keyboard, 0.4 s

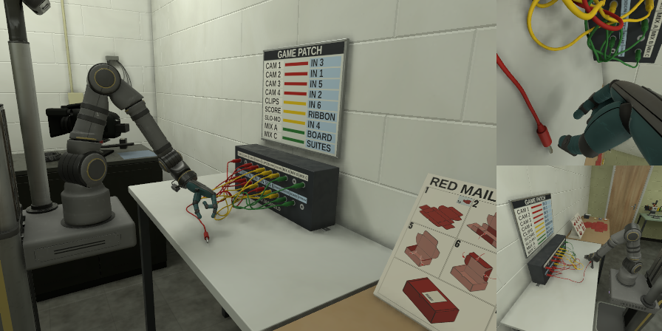R -126 399 984, 12 76 -64, 99 -1 17, 17, tips 13 19 105, 13 60 106, 5 36 62. Base. Camera 459, 0 24 97, 100 -1 0

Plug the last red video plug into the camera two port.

> d4 f26 s19
